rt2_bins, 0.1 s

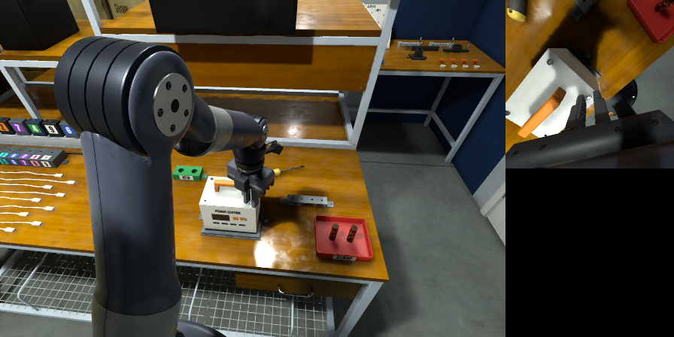R 459 -109 151, -2 0 -100, -47 -88 0, 15. Base. Camera -9 -187 710, 72 11 -68, 13 -99 -3

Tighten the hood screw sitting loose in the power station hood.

0 128 129 129 128 128 129 254 128 128 128
